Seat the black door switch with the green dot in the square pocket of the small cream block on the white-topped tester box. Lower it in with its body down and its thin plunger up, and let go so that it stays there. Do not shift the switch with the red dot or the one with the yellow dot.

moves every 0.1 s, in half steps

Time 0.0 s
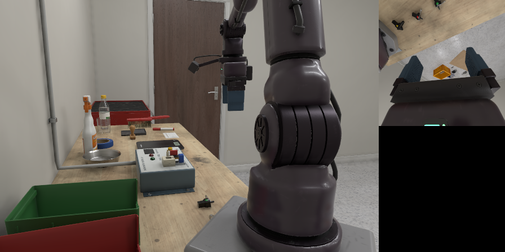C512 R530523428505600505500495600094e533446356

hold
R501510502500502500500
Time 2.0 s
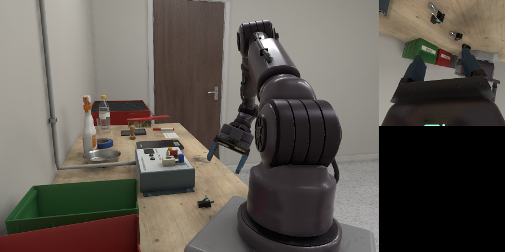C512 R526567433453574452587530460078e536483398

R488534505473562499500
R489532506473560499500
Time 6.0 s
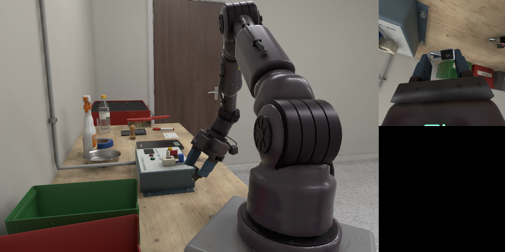C512 R506571439452587490567529432051e526475393

R464466532538466480500
R463468533539466478500
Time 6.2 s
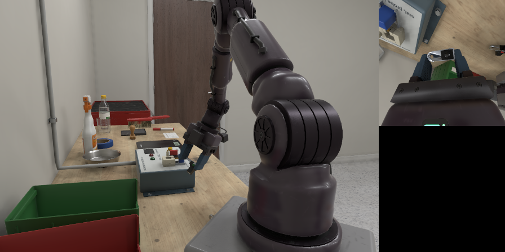C512 R502567443461592498578532446051e522472390

R461472535539466478500e456482474
R461476537539466478500
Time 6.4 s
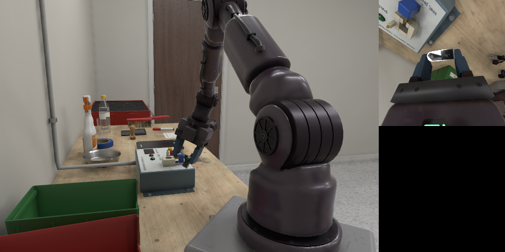C512 R497565447468595507587532462051e517470387

R462482536538466477500e470492483
R464486538538466477500e483494488
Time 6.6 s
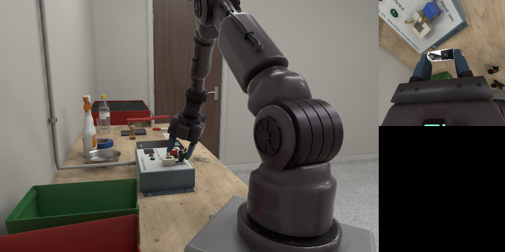C512 R493563451476595517594528478051e514469385

R464488538539466478500e491498495
R465492536538466480500e492500496
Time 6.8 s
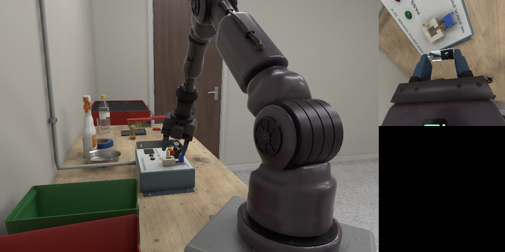C512 R489562455481594528597522495051e513469384

R470498533538468480500e489504499
R474502532536468481500e484508500
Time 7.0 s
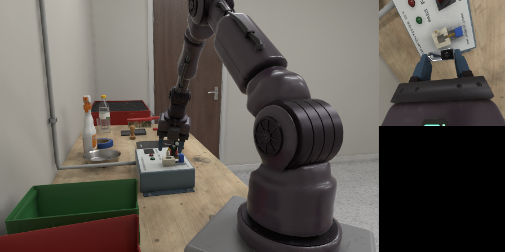C512 R486562459484591539599514510051e511469384

R478506526530472483500e480510501
R485508520524478485500
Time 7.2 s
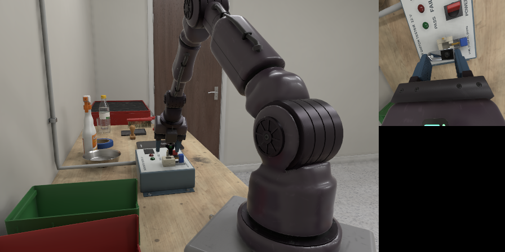C512 R484562462485587547598506521051e509470385

R490510516518484490500
R493512514509492495500
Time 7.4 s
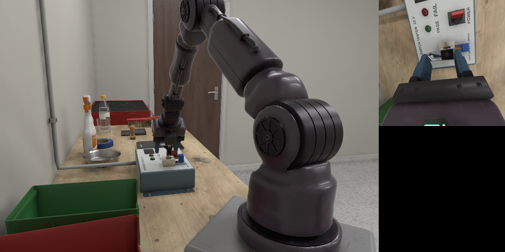C512 R483563463485584551596501526051e507472385

R498510510503498497500
hold
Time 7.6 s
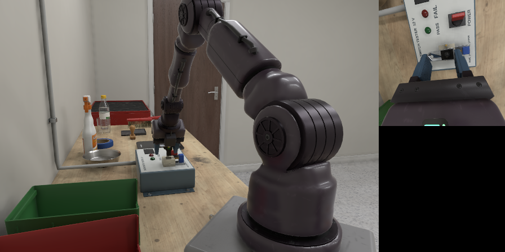C512 R483564464485584552596500527051e507473386

R500502500
hold
hold
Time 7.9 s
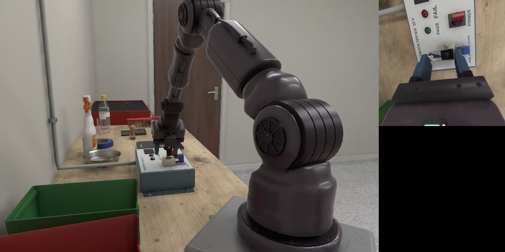C512 R482565464485584552596501527051e507473386

R500502500
R500504500
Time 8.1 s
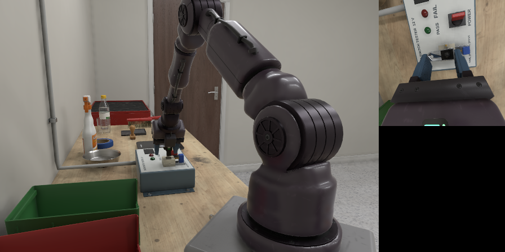C512 R482565464485584552596501526051e507473386

R500506500
R500508500501500502500
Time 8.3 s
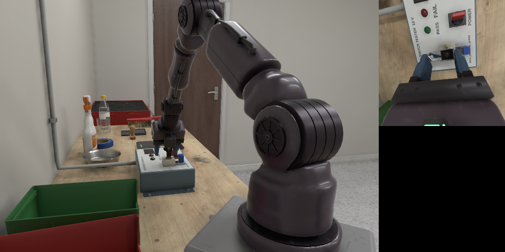C512 R482566464485584552596501526051e506474386

R500510500
R500510500
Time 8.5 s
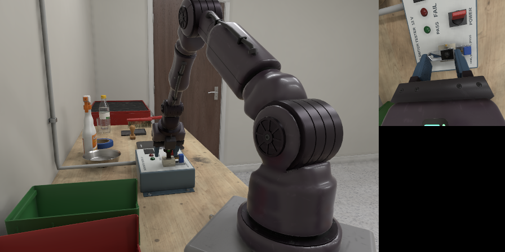C512 R482567464485584552596501527051e507474386

R500508500
R500508500
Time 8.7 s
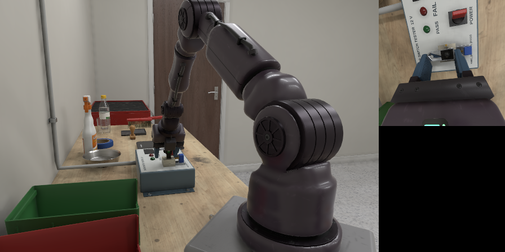C512 R482568464485584552596501527051e506475387

R500510500
R500510500
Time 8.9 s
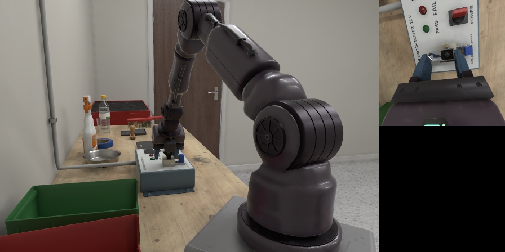C512 R482569464485584552596501526051e506476387

R500508500
R500508500
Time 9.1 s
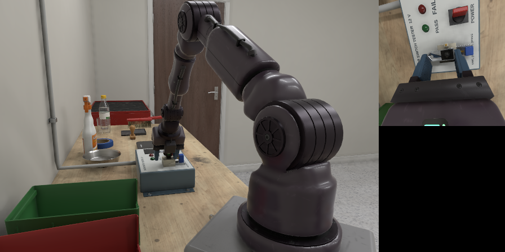C512 R482570464485584552596501526051e506476388

R500506500
R500504500
hold
R500500500
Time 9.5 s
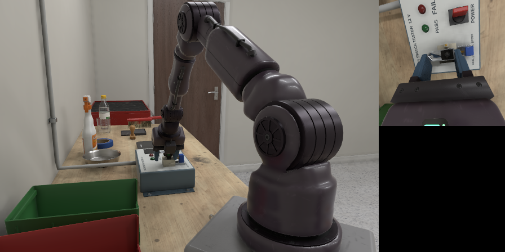C512 R482570464485584552596501526051e506476388

hold
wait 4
R500500500500500500513
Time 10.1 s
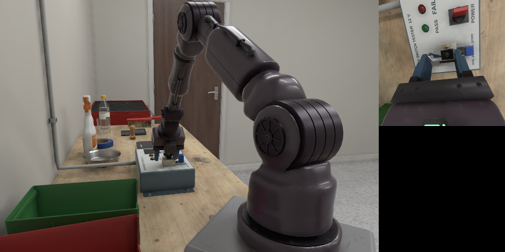C512 R482570464485584552596501526051e506476388

hold
hold
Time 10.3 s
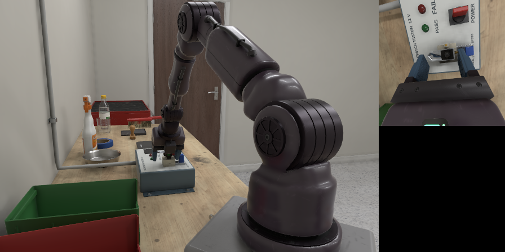C512 R482570464485584552596501526064e506476388

hold
hold
R500494497
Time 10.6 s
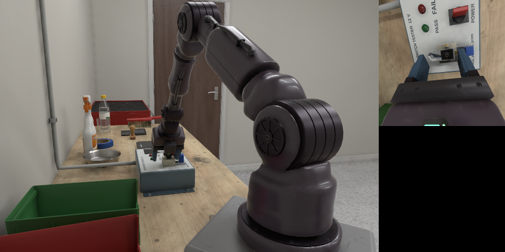C512 R482570464485584552596501526064e506476388

R502486493500500500512
R506470485
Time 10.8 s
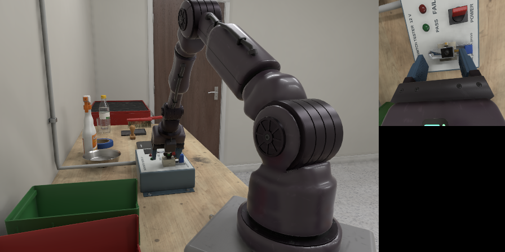C512 R483568463485584552596501526076e506475387

R508452478500498500527
R508442472
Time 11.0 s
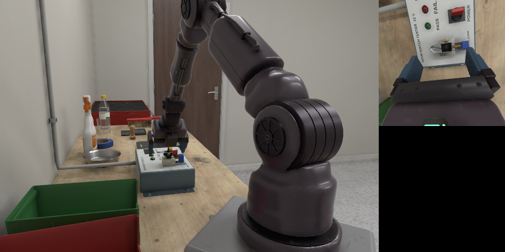C512 R484562460484584552596501527094e508471384

R509438470
R507446474
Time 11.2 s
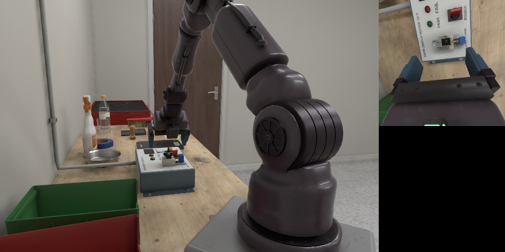C512 R485555457484584552596501527094e509465379

R505458481e517470473
R503476487e514482486
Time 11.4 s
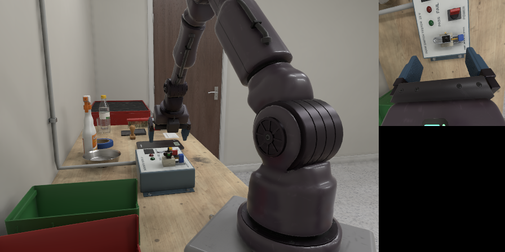C512 R485551455484584552596501527094e511461376

R502490496e506494495
hold
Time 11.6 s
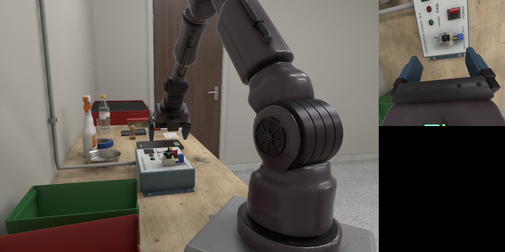C512 R485550455484584552596501527094e512461375

hold
hold
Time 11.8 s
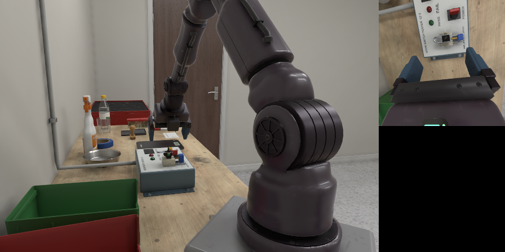C512 R485550455484584552596501527094e512461375

hold
hold
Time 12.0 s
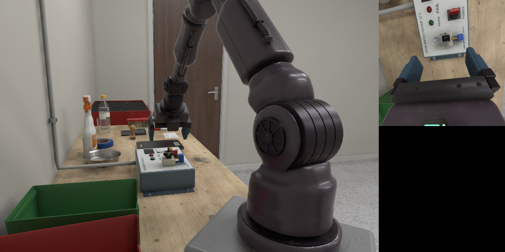C512 R485550455484584552596501527094e512461375

hold
hold
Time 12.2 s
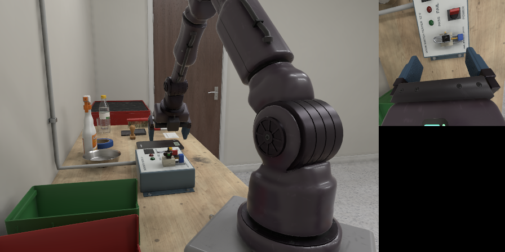C512 R485550455484584552596501527094e512461375

hold
hold
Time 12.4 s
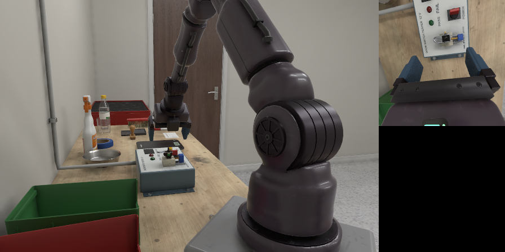C512 R485550455484584552596501527094e512461376

done
